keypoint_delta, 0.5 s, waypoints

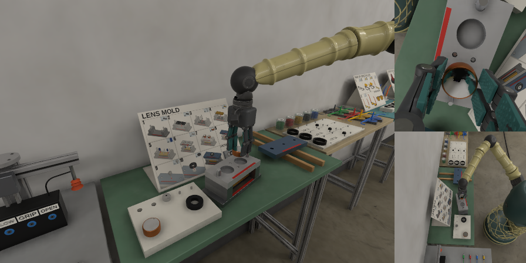R 143 320 619, -1 100 0, -69 0 73, 47. Camera 475, -1 38 92, 100 2 0

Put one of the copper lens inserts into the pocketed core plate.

R511529511493500509509500492
